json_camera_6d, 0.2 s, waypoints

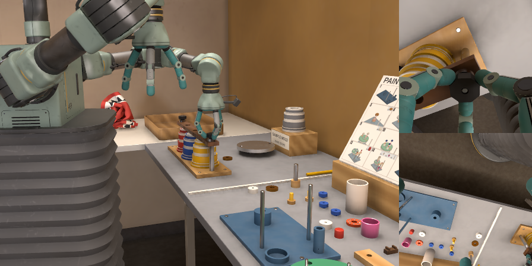R -111 -112 1022, 2 98 21, -4 -21 98, 142, tips 0 -82 147, 71 41 147, -71 41 147. L 43 5 1506, 2 98 21, 37 19 -91, 28, tips 0 21 146, 19 -11 146, -20 -11 146. Base. Camera 473, -2 -98 -21
{"right": {"position": [-0.111, -0.112, 1.022], "rotation": [-0.999, 0.027, -0.036, -0.041, -0.211, 0.977], "gripper": 0.142, "thumb": [0.000, -0.082, 0.147], "index": [0.071, 0.041, 0.147], "middle": [-0.071, 0.041, 0.147]}, "left": {"position": [0.043, 0.005, 1.506], "rotation": [0.930, -0.100, 0.354, 0.367, 0.191, -0.910], "gripper": 0.028, "thumb": [0.000, 0.021, 0.146], "index": [0.019, -0.011, 0.146], "middle": [-0.020, -0.011, 0.146]}, "base": [0.000, 0.000, 0.000]}

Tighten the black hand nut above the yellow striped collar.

{"right": {"position": [-0.111, -0.113, 1.023], "rotation": [-0.999, 0.027, -0.036, -0.041, -0.209, 0.977], "gripper": 0.142, "thumb": [0.000, -0.082, 0.147], "index": [0.071, 0.041, 0.147], "middle": [-0.071, 0.041, 0.147]}, "left": {"position": [0.042, 0.004, 1.506], "rotation": [0.959, 0.038, -0.282, -0.284, 0.210, -0.936], "gripper": 0.013, "thumb": [0.000, 0.004, 0.138], "index": [0.000, 0.000, 0.136], "middle": [0.001, 0.000, 0.135]}, "base": [0.000, 0.000, 0.000]}
